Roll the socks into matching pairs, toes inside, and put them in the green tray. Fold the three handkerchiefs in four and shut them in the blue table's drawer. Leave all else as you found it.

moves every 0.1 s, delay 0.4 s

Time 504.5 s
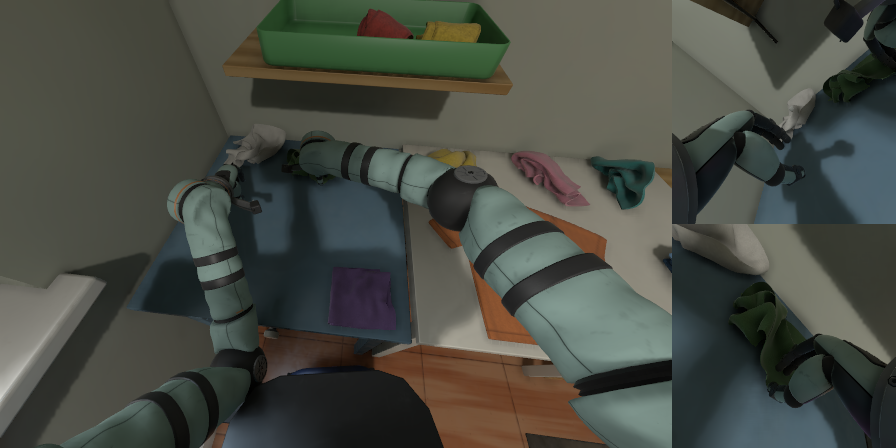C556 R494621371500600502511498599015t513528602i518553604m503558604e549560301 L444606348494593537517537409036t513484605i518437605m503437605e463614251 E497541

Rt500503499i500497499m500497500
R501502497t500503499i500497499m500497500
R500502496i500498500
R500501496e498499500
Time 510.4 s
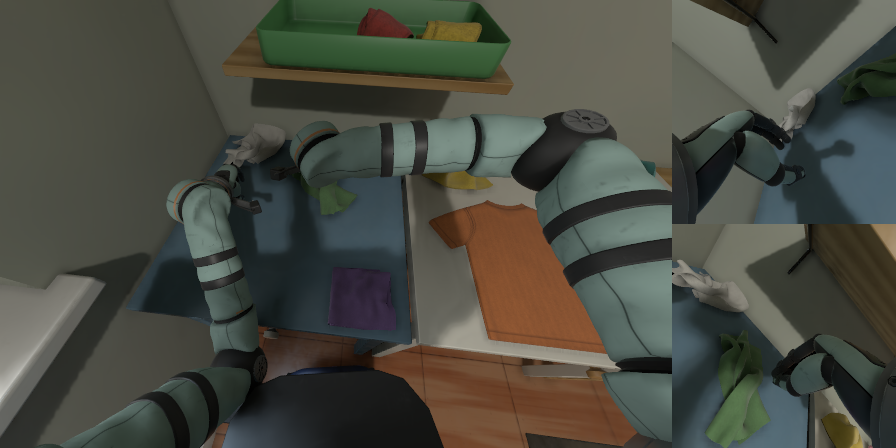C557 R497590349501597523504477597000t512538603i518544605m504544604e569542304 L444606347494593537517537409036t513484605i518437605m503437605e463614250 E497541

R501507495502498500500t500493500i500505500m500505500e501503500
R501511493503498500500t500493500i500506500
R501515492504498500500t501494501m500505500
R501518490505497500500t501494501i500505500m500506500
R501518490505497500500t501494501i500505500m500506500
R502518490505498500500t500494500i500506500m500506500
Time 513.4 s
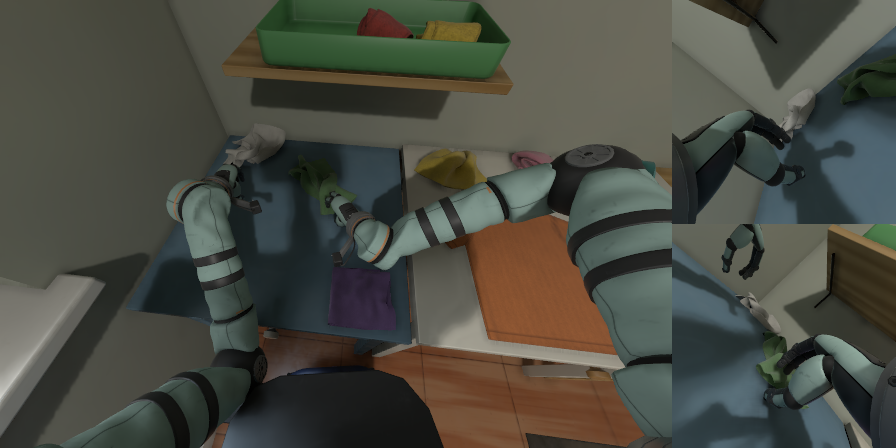C556 R503618338476586545459449576032t512517604i518561605m503562605e585550300 L444606348494593537517537409036t513484605i518437605m503437605e463614250 E497541

R499499501
R498499502
R497498504500500501500
R496497505501500501500
R495498505
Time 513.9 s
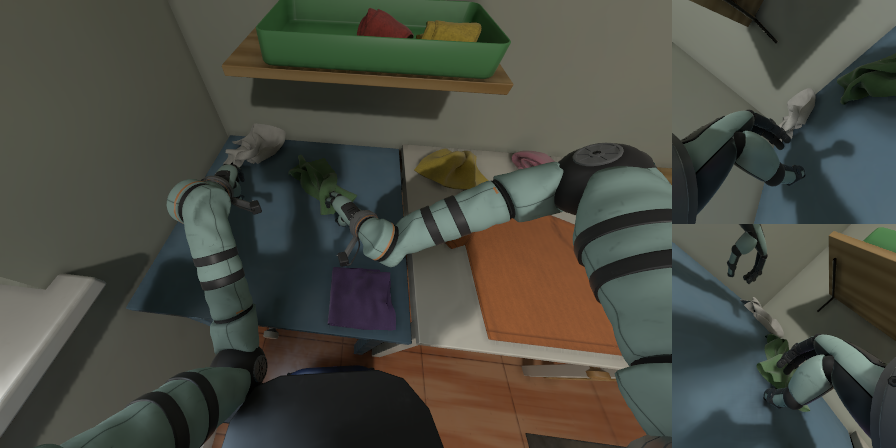C556 R503618338475586545457448574032t512517604i518561605m503562605e585550300 L444606348494593537517537409036t513484605i518437605m503437605e463614250 E497541

R495498505501500500500
R495498505501500501500
R496498505t500501500
R496498506501500500500i500499500m500499500e493499502
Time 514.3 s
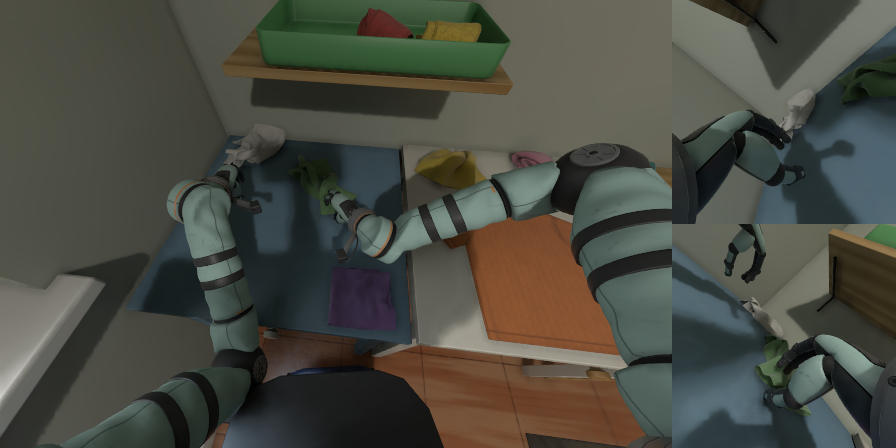C556 R502617340474585545457448574032t512517604i518561605m503562605e585550300 L444606348494593537517537409036t513484605i518437605m503437605e463614250 E497541

R495497505e492498502
R496498503501500500500e495500502
R498498502
hold
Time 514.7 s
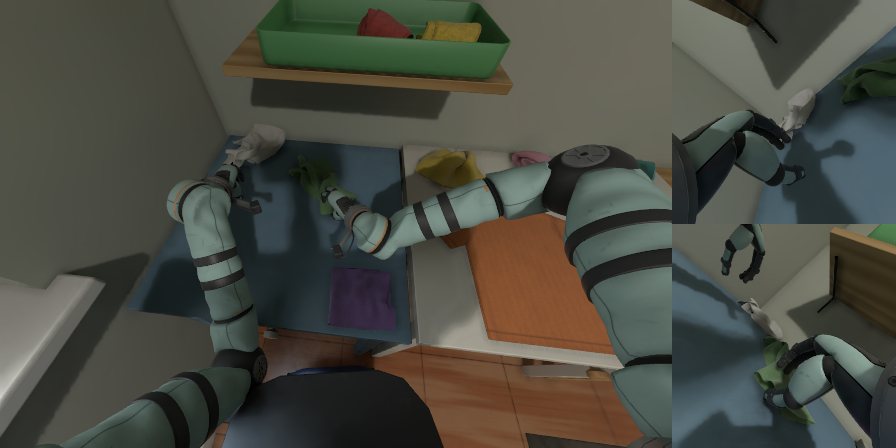C556 R500617343473585546458447573032t512517604i518561605m503562605e582550301 L444606347494593537517537409036t513484605i518437605m503437605e463614250 E497541

hold
hold
R500499499499500500500i500499500m500499500
R499499499498500499500t500502500i500498500m500498500
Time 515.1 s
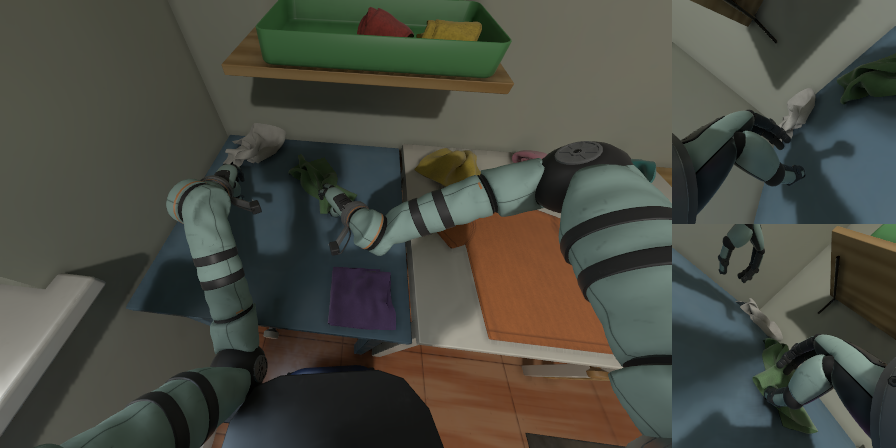C557 R498617344473584547458446573030t513518604i518561605m503561605e581550301 L444606347494593537517537409036t513484605i518437605m503437605e463614250 E497541

R499499500496500497500t500505499i500497500m500499500
R500500500494500497500t500502500i500498500m500499500
R500500499494500497500t500503500i500498500m500499500
R500499499494500496500t501510498i500493498m500496499
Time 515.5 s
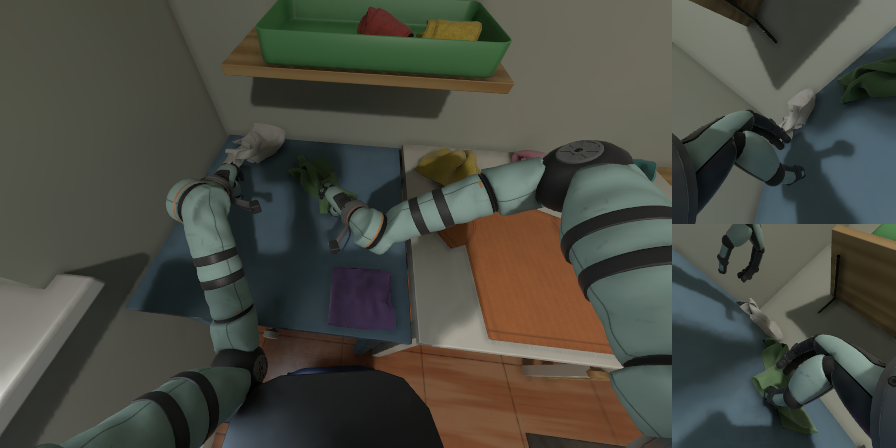C557 R498617344474585546457447573029t513518604i518560605m503560605e580549301 L444606347494593537517537409036t513484605i518437605m503437605e463614250 E497541

R500499499495500497500t502518494i499488496m500493498
R500499499497500498500t502520493i499487496m500492498
R500500499t501514495
R500500498i500495499m500496499
